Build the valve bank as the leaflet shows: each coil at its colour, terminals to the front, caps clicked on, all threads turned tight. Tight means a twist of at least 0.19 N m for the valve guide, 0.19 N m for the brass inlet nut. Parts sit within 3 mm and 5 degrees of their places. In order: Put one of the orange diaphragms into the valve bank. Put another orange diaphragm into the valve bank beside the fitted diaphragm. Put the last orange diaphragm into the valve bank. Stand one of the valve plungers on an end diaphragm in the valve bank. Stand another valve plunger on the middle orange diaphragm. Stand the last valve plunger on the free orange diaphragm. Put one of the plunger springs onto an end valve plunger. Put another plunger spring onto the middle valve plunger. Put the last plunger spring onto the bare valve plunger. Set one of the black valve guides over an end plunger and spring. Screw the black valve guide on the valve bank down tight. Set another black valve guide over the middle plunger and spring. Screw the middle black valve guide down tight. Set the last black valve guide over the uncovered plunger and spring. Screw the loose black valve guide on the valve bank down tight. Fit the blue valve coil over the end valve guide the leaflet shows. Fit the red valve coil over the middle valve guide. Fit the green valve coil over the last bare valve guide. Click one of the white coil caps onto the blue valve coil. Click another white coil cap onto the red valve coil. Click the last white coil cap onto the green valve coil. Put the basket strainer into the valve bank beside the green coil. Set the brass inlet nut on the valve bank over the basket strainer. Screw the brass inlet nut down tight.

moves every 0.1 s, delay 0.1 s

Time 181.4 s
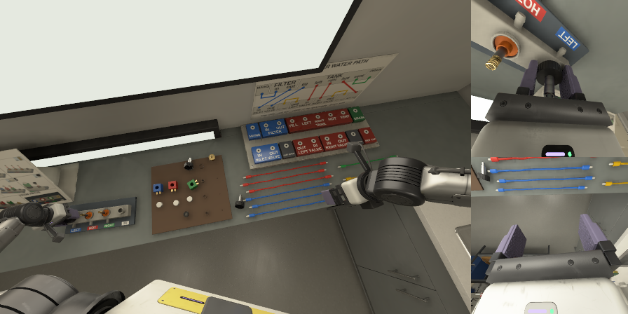C569 R577627271496600507595501532094e622520234 L327695257500600500417500444041e350597198 E512569

hold
hold
L500500500500487500500
L500500500500466500500
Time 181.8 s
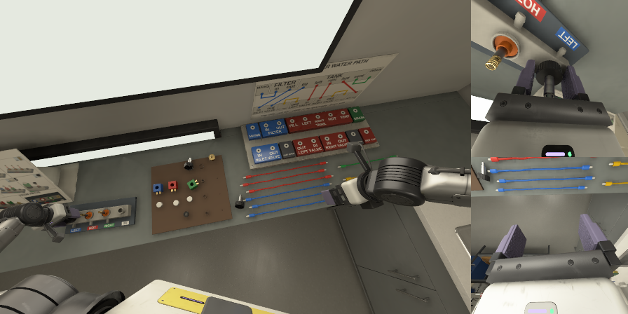C569 R577627271496600507595501532094e622520234 L327695257500600500418500443049e350597198 E512569

L500500500500450500500
L500500500500444500500
L500500500500443500500
L500500500500443500500
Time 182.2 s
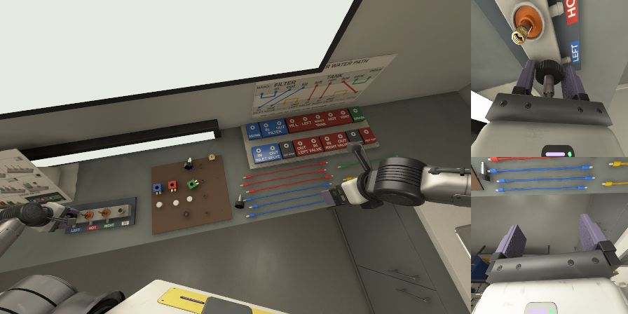C569 R577627271496600507595501532094e622520234 L327695257500600500474500403049e352600196 E512569

L500500500500443500500
L500500501500443500500
L500500500500443500500
L500500500499443500500
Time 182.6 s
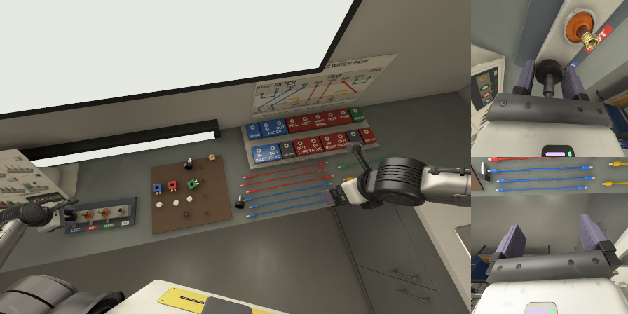C569 R577627271496600507595501532094e622520234 L327695258500600501552500415049e356606193 E512569

L500500500499444500500e514520496
L500500500500443500500
L501501500500443500500
L500500500500443500500
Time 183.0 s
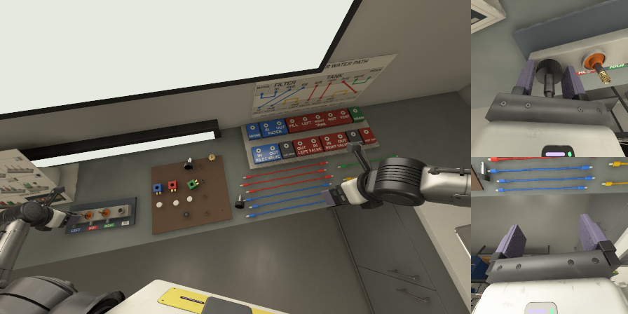C569 R577627271496600507595501532094e622520234 L327695257500600500598500479049e361615191 E512569

L500500500500443500500
L500500499500444500500
L500501500500444500500
L500500501500443500500
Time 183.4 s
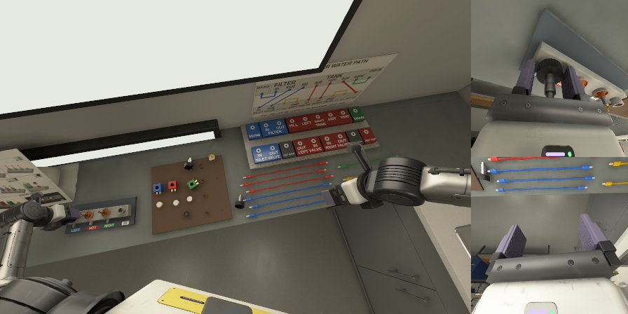C569 R577627271496600507595501532094e622520235 L327695257500600500583500556049e368623191 E512569

L500500500500443500500
L500500500500443500500
L500500500499443500500
L500500501499444500500
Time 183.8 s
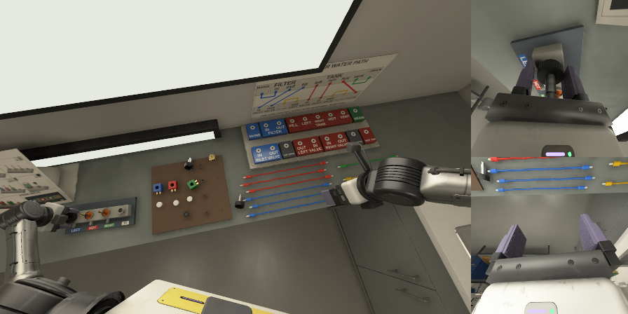C569 R577627271496600507595501532094e622520235 L327695257500600500516500599049e375631193 E512569

L500500500500443500500
L500501500500443501500
L500501500500443501500
L500500501500444500500
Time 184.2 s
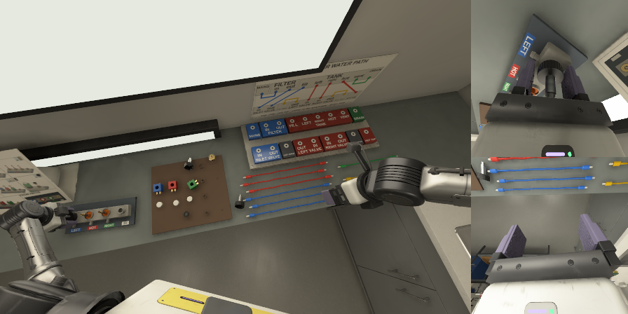C569 R577627271496600507595501532094e622520235 L327695257500600500448500585049e384640199 E512569

L500500500500444500500
L500500500500443500500
L500500500499455500500
L500500500499477500500
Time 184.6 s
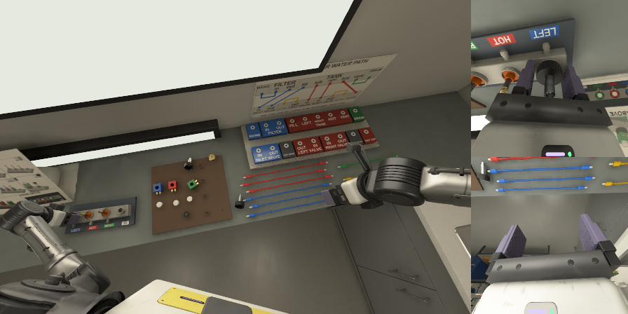C569 R577627271496600507595501532094e622520235 L327695257500600500402500521049e393647209 E512569

hold
L500500499
L501500500500500500487
hold
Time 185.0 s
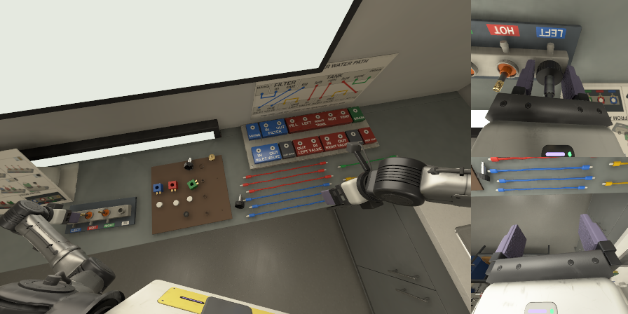C569 R577627271496600507595501532094e622520235 L327695257500600500400500501049e395648212 E512569

hold
hold
hold
L501500500500501500492
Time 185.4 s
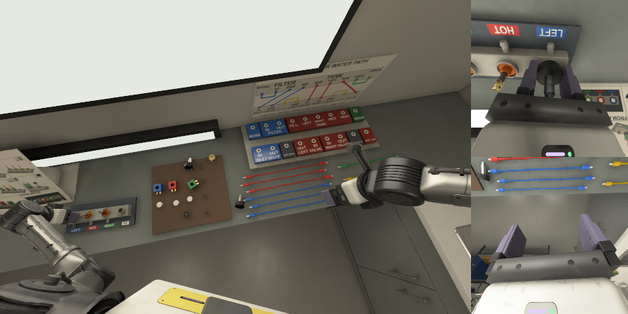C569 R577627271496600507595501532094e622520234 L327695257500600500400500500040e395648211 E512569

L500500500500513500500
L500500500500534500500e487491482
L500500500500550500504
L501500500500557500500
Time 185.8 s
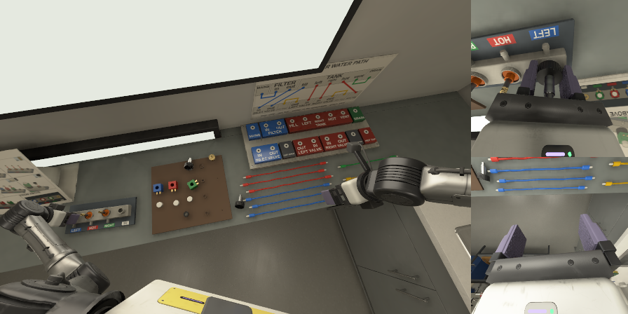C569 R577627271496600507595501532094e622520234 L327695257500600500402500521040e393647208 E512569

L501500500500558500500
L501500500500558500500
L501500500500558500500
L501500500500558500500
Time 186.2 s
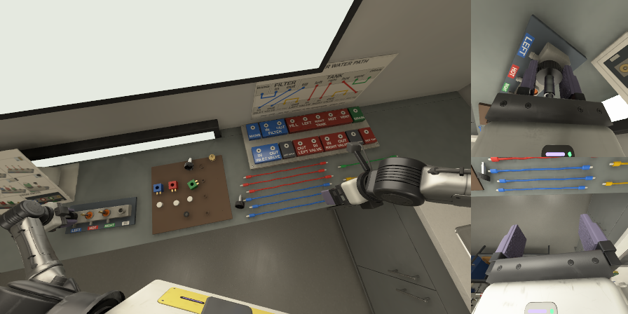C569 R577627271496600507595501532094e622520235 L327695258500600500457500590040e384640200 E512569

L502500500500558500500
L502500499500557500500
L502500499500557499500
L502500499500558499500
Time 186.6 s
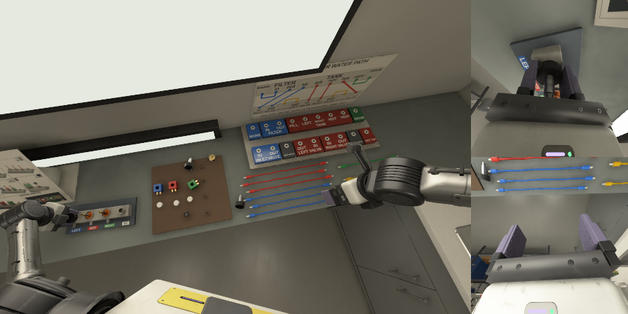C569 R577627271496600507595501532094e622520234 L327695258499600500536500593040e376632194 E512569

L502500499499558500500
L502500498499558500500
L501500498499558500500
L501500498499558500500
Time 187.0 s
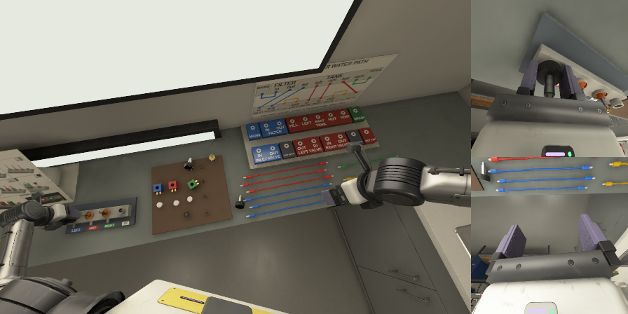C569 R577627271496600507595501532094e622520234 L327695258500600501593500538040e368623191 E512569

L501500498499558500500
L501500498499558500500
L500500498499554500500
L500500498499547500500
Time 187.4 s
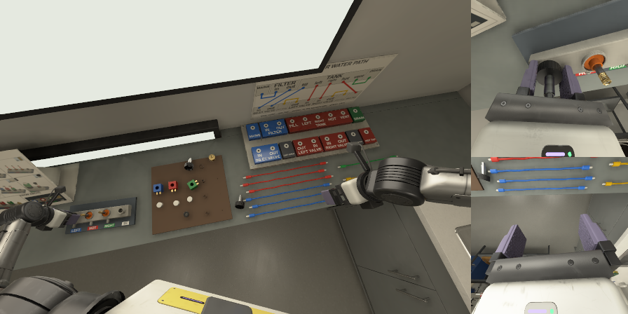C569 R577627271496600507595501532094e622520234 L327695258500600501591500458040e362615192 E512569

L500500498500542500500
L500500498500540500500
L499500498499540501500
L499500498500540501500
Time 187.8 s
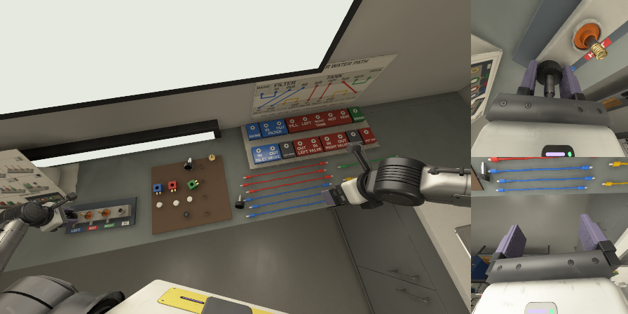C569 R577627271496600507595501532094e622520234 L328695258501600501553500415040e357609193 E512569

L500500499500535501500
L500500499500525500490
L501500499500515500500
L500500499500508500500
